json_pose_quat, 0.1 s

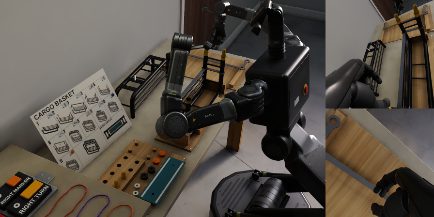R 575 -428 102, -9 77 -63, 7 -62 -78, 19, tips 15 30 124, 24 64 126, 6 64 125, -10 41 66, -21 39 59. L 390 212 312, 0 0 -100, -66 75 0, 21, tips 15 -22 125, 15 -72 125, 6 -44 74, -10 -40 66, -22 -39 60. Base. Camera -332 1403 1180, 45 -66 -60, -83 -56 0
{"right": {"position": [0.575, -0.428, 0.102], "rotation": [0.431, -0.901, -0.052, 0.025], "gripper": 0.019, "thumb": [0.015, 0.030, 0.124], "index": [0.024, 0.064, 0.126], "middle": [0.006, 0.064, 0.125], "ring": [-0.010, 0.041, 0.066], "little": [-0.021, 0.039, 0.059]}, "left": {"position": [0.390, 0.212, 0.312], "rotation": [0.000, -0.352, 0.936, -0.002], "gripper": 0.021, "thumb": [0.015, -0.022, 0.125], "index": [0.015, -0.072, 0.125], "middle": [0.006, -0.044, 0.074], "ring": [-0.010, -0.040, 0.066], "little": [-0.022, -0.039, 0.060]}, "base": [0.000, 0.000, 0.000]}

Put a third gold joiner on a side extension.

{"right": {"little": [-0.022, 0.040, 0.059]}, "left": {"position": [0.391, 0.273, 0.303], "rotation": [-0.001, -0.356, 0.935, 0.002], "middle": [0.007, -0.043, 0.073], "little": [-0.021, -0.039, 0.060]}}
